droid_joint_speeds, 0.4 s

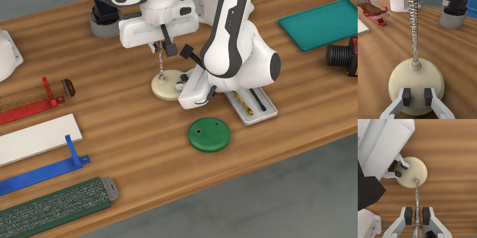R joints 12 16 49 136 -22 35 -103, 285 87 142, 0 -1 -100, 2 -100 1, 16. L joints 2 28 15 145 59 58 12, 321 136 31, -56 -67 -49, -77 64 0, 22. Camera 1402 -206 1188, -63 19 -76, 31 95 -2

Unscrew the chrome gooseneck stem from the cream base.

[0.34, -0.10, -0.32, 0.02, 0.23, -0.04, 1.87, 0.80, 0.00, 0.00, 0.00, 0.00, 0.00, 0.00, 0.00, 0.73]
